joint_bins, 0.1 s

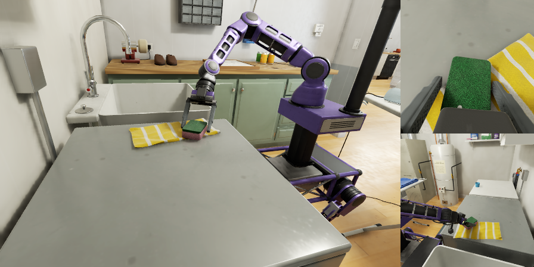R joints 46 61 62 106 -17 17 -58, 593 136 28, 36 65 -67, 87 -48 0, 79. Torso joints 73. Camera 769 762 319, -27 -86 -44, -96 27 5

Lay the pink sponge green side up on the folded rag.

128 128 128 128 128 128 128 245 128
